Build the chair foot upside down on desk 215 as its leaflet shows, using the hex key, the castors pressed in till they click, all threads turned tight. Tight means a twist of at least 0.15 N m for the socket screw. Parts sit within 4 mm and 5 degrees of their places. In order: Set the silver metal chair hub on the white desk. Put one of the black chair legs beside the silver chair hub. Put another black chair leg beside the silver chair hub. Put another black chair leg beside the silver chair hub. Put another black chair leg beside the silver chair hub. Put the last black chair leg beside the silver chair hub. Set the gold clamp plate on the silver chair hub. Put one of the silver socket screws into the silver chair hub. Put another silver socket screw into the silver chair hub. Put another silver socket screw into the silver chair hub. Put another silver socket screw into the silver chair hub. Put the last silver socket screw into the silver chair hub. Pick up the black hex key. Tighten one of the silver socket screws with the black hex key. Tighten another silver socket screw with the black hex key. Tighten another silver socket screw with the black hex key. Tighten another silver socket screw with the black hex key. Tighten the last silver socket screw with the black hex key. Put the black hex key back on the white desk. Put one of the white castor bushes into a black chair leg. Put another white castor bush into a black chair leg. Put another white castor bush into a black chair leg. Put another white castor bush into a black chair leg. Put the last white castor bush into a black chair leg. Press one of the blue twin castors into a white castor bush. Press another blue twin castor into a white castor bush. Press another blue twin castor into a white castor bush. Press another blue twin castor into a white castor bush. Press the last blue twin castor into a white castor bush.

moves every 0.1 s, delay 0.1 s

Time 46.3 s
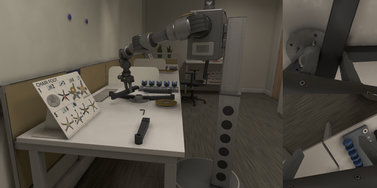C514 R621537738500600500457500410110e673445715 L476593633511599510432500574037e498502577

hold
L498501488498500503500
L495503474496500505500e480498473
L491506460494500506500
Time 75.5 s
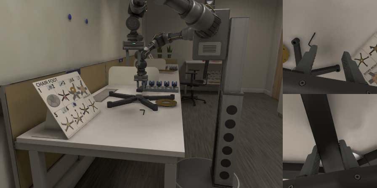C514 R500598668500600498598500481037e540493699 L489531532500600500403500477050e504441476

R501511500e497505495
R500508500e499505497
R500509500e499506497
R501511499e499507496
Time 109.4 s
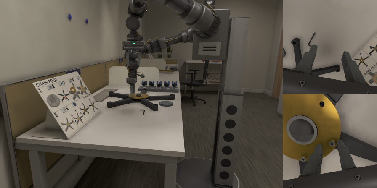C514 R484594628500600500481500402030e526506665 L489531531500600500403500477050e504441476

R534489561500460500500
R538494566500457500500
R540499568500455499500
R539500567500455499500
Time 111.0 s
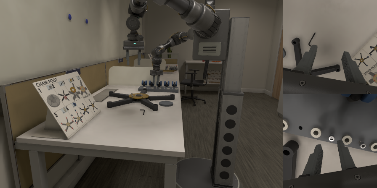C514 R536593717500600499594500533030e584489730 L489531532500600500403500477050e504441476

R500500500
R500500500
hold
R500504500
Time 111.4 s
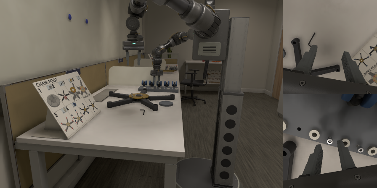C514 R536593718500600500594500535030e585489730 L489531532500600500403500477050e504441476

R500511500
R500516500
R500516500
R500512500
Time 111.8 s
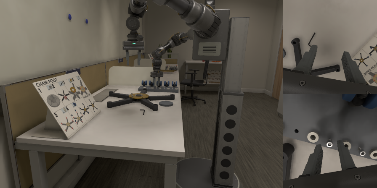C514 R536597718500600500594500535030e584491730 L489531532500600500403500477050e504441476

R500508500
R500504500
hold
hold
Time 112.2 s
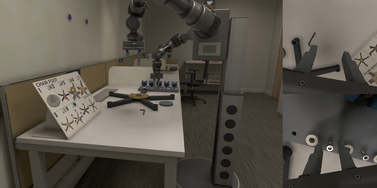C514 R536600718500600500594500535030e583492729 L489531532500600500403500477050e504441476

R500500500500500500470
hold
hold
hold
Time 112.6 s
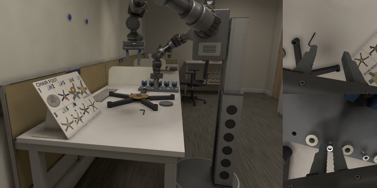C514 R536600718500600500594500535012e583493729 L489531532500600500403500477050e504441476

hold
hold
R500485500e501489502
R500471498500499500500
R495469492500490500500
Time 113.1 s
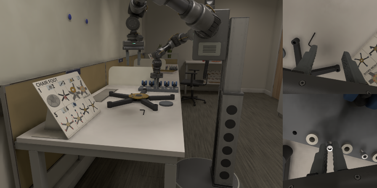C514 R536597718500600500594500535012e583492729 L489531532500600500403500477050e504441476

R492479483500478499500
R485488474500464499500
R481493468500454500500
R479496464500449500500
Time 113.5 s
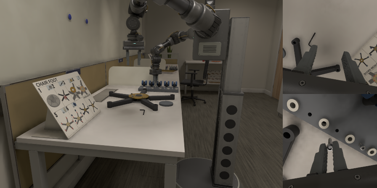C514 R532590711500600500577500563012e581487729 L489531532500600500403500477050e504441476

R479498463500448500500e466494485
R479498463500449500500
R479498464500448500500
R479498464500449500500
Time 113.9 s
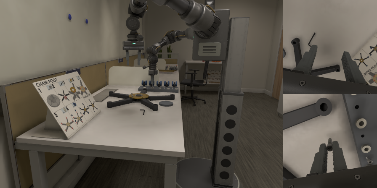C514 R524589697500600500520500598012e568485724 L489531532500600500403500477050e504442476

R479499464500449500500
R479499463500448500500
R478499463500448500500e465493473
R479498463500448500500
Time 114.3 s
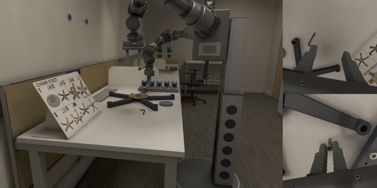C514 R516589683500600500454500589012e556484716 L489531532500600500403500477050e504442476

R479498464500448500500
R480499463500448500500
R479499464500449500500e473499470
R479498464500448500500e474503470
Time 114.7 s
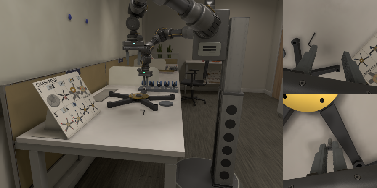C514 R508588670500600500408500540012e544481705 L489531532500600500403500477050e504441476

R479499464500449500500e476501469
R481499466500452500500
R483498471500459500500
R490499482500474500500
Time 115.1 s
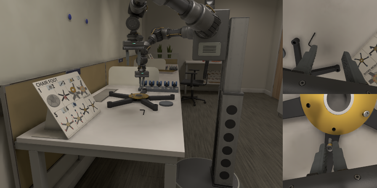C514 R500588656500600500403500476012e535481694 L489531532500600500403500477050e504441476

R496500492500489500500
hold
hold
hold
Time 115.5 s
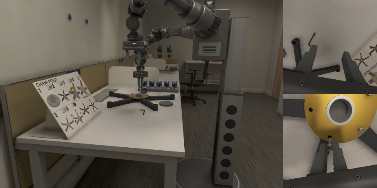C514 R498588653500600500408500461012e531480689 L489531532500600500403500477050e504441476

R500503501500496500500
R500507501500492500500
R500510501500489500500
R500510501500490500500
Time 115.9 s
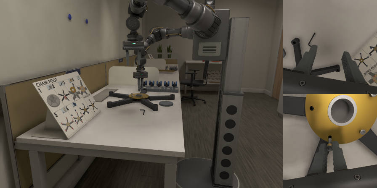C514 R498589653500600500411500455012e531481688 L489531532500600500403500477050e504441476

R500510501500493500500
R500512500
R500517499
R500522499
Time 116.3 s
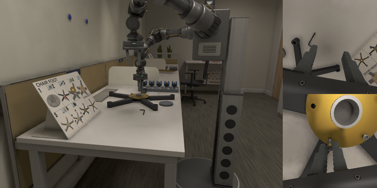C514 R498594654500600500414500448012e531483687 L489531532500600500403500477050e504441476

R500519500
R500512501
R500505501
hold
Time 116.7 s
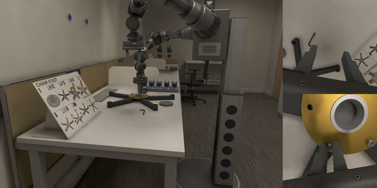C514 R498599653500600500414500448012e530488686 L489531532500600500403500477050e504441476

hold
hold
R500502501500512500500
R500502501500526500500
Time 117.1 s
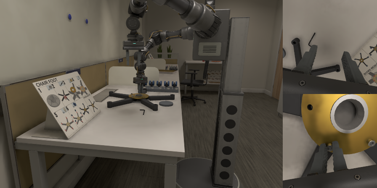C514 R498599653500600500414500449012e530488686 L489531532500600500403500477050e504441476

R500503501500544500500
R500503501499556500500
R500503501499563500500
R500503500500565500500
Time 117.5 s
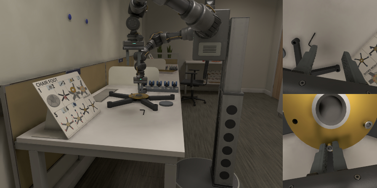C514 R498599653500600500400500503012e532492688 L489531531500600500403500477050e504441476

R500503501500566500500
R500503501500566500500
R500503501500566500500e506513504
R500503501500566500500
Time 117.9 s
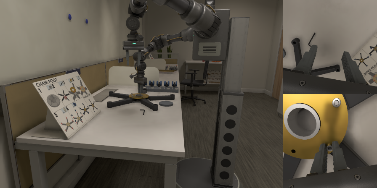C514 R498599653500600500437500577012e535498690 L489531532500600500403500477050e504441476

R500503501500566500500
R500503501500566500500
R500503501500565500500
R500503501500566500500
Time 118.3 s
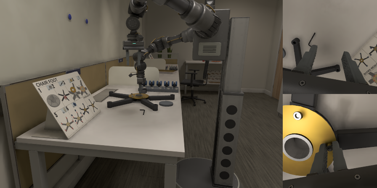C514 R498600653500600500515500599012e537503691 L489531532500600500403500477050e504441476

R500503501500567500500e505511501
R500503501500566500500e502505500
R500503501500565501500e501500501
R500503501500566501500e500500500
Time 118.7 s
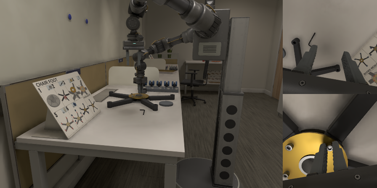C514 R498600653500600500585500553012e538507692 L489531531500600500403500477050e504441476

R500503501500565500500
R500503501499565500500e500503499
R500503501499566500500e499500499
R500503501500566500500e499499499
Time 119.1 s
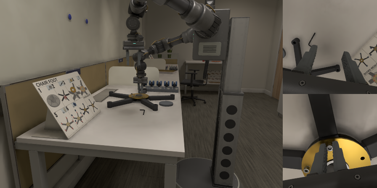C514 R498600653499600500596501472012e539507691 L489531532500600500403500477050e504441476

R500503501500565500500e499500499
R500503501500566500500e500502499
R500503501500567500500e499499499
R500503501500564500500
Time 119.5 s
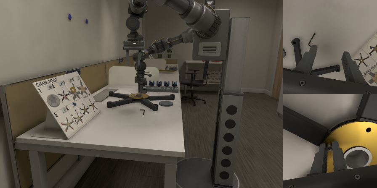C514 R498600653500600501543501410012e538506691 L489531531500600500403500477050e504441476

R500503501500557500500
R500503501499546500518
R500503501499528500500e502504501
R500503501500512500500
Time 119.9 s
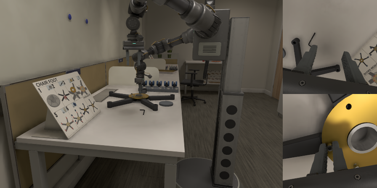C514 R498600653500600500476500403016e539509691 L489531532500600500403500477050e504441476

hold
hold
hold
R500499500
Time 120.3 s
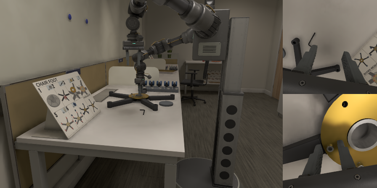C514 R498601653501600500471501404030e539509691 L489531532500600500403500477050e504441476

hold
hold
R500494500
R501489500e499491503
R501485501500499500500e498484505
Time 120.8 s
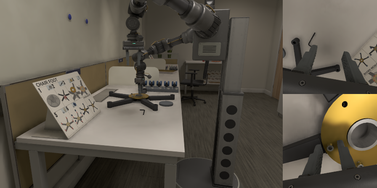C514 R498599654500600500471501404030e539508691 L489531532500600500403500477050e504441476

R504485504500496500500e499483507
R514484515500484500500e507477520
R526483528500471500500e516472532
R536487540500460500500e527473542
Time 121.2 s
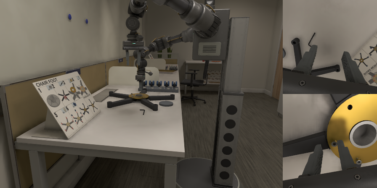C514 R501593657500600501483501401030e539502694 L489531531500600500403500477050e504441476

R541492544499456499500
R543498545499454499500
R541499545500453499500
R541500545500453500500
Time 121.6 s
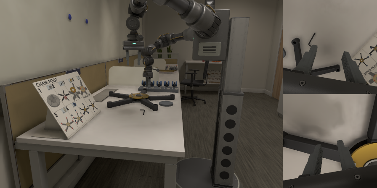C514 R517591673500600500539500408030e551494710 L489531532500600500403500477050e504441476

R542500546500452500500
R542500545500453500500
R542500545500453500500
R541500545500453500500
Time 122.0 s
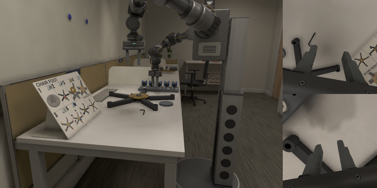C514 R532591690500600500586500448030e569490724 L489531532500600500403500477050e504441476

R541501545500453500500
R539501544500454500500
R538503541500458500500
R529505532500466500500
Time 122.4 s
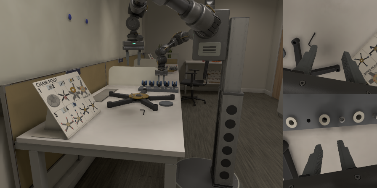C514 R547591707500600500600500506030e589488732 L489531532500600500403500477050e504441476

R521508521501477500500
R510506511501488500500e507498501
hold
R499500500500499500500
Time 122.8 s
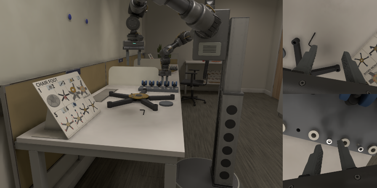C514 R555593715500600500595500533030e599487734 L489531532500600500403500477050e504441476

hold
hold
R500507500
R500514500
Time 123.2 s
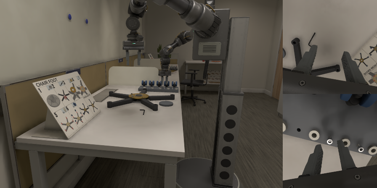C514 R555593714500600500594500533030e599486734 L489531532500600500403500477050e504441476

R500518500
R500515500
R500510500
R500506500
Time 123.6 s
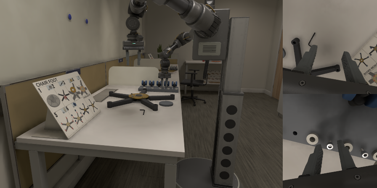C514 R554599714500600500594500533030e597489733 L489531532500600500403500477050e504441476

hold
hold
hold
R500500500500500500470
hold
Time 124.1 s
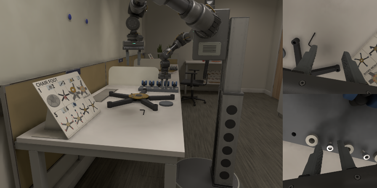C514 R554600714500600500594500533030e596490733 L489531532500600500403500477050e504441476

hold
hold
hold
hold
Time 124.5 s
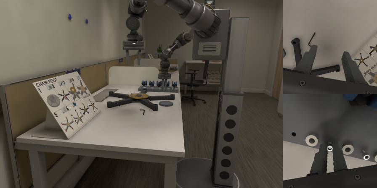C514 R554600714500600500594500533012e596490733 L489531532500600500403500477050e504441476

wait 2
R500484500
R500471498500498500500
R495469491500490500500
R490479480500480500500
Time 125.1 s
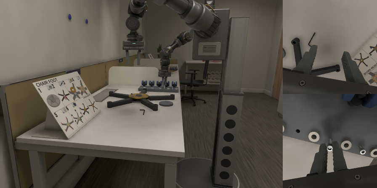C514 R554594714500600500594500535012e598488734 L489531532500600500403500477050e504441476

R482488468500466500500
R476493459500455499500e459498491
R472496453500449500500e450497487
R472497452500448500500
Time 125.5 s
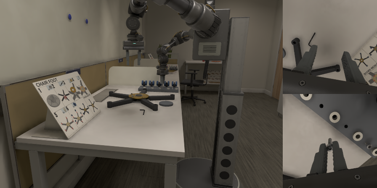C514 R547589702500600500568500573012e591486732 L489531532500600500403500477050e504441476

R473498451500448500500
R474499452500448500500
R474499452500449500500
R473499452499449500500
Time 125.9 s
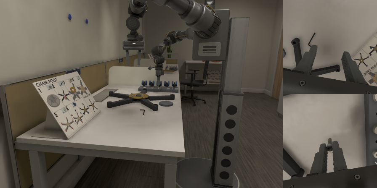C514 R537589684500600500507500600012e571486725 L489531532500600500403500477050e504441476

R473499452500448500500e451498467
R474499453500448500500e453496464
R473499452500448500500
R473499452500449500500
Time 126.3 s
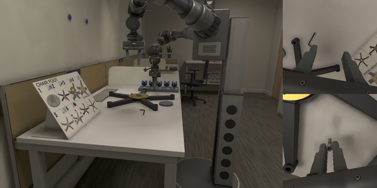C514 R527589666500600500442500582012e552486713 L489531532500600500403500477050e504441476

R473498452500449501500
R474498453499449500500
R473498453499448500500
R473499452500448500500e468493450
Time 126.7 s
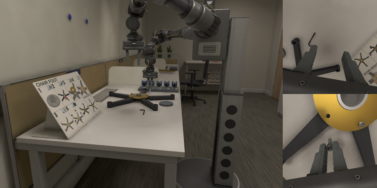C514 R517588648500600500404500529012e538485697 L489531532500600500403500477050e504441476

R473499452500447501500
R473499453500448501500
R475498456500452500500
R479498462500459500500
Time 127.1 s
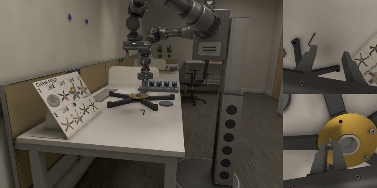C514 R506588630500600500408500461012e526483679 L489531532500600500403500477050e504441476

R487499477500474500500
R495500491
hold
R501500501
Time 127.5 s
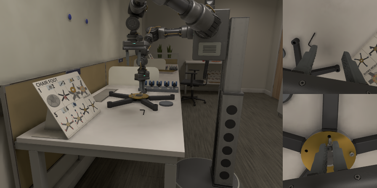C514 R502588622500600500424500436012e522481667 L489531531500600500403500477050e504441476

hold
hold
R500504500500496500500
R500508500500492500500
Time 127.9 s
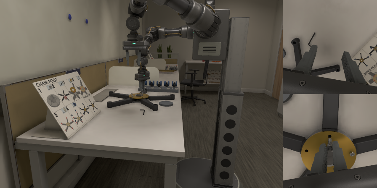C514 R502588622500600500424500436012e522482667 L489531532500600500403500477050e504441476

R501510501501490500500
R501510501501490500500
R500511500
R500512500500497500500
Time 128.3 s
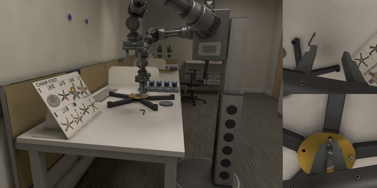C514 R502591622500600501432501426012e522483666 L489531532500600500403500477050e504441476

R500517500
R500521500
R500519500
R500512500
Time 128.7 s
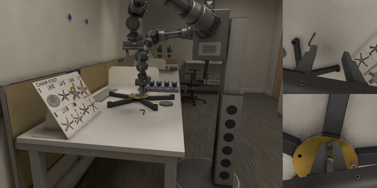C514 R502598622501600501433501426012e522488664 L489531532500600500403500477050e504441476

hold
R500503501
hold
hold
R500503500500512500500
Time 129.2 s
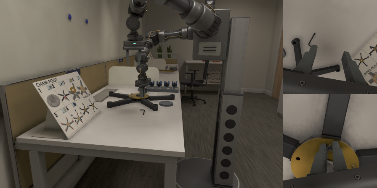C514 R502600622500600501433501426012e522490664 L489531532500600500403500477050e504441476

R500503500500525500500
R500503500499543500500
R500503500499555500500
R500503500499564500500
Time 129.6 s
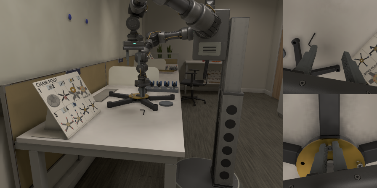C514 R502600622501600501415501447012e523492665 L489531532500600500403500477050e504441476

R500503500500566500500
R500503500500565500500
R500503500500565500500
R500503500499566500500e506516507
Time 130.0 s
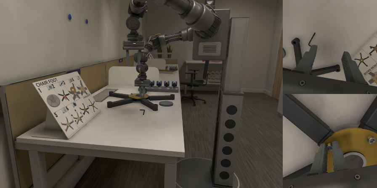C514 R502600622501600500403501526012e525499669 L489531532500600500403500477050e504441476

R500503500499567500500
R500503500500566500500
R500503500500566500500
R500503500500565500500e504509502
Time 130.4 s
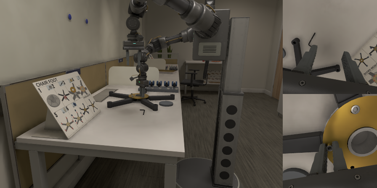C514 R502600622500600499456501590012e527504671 L489531532500600500403500477050e504441476

R500503500500565500500
R500503500500566500500e500501499
R500503500500566500500e500500500
R500503500500566500500e499498499
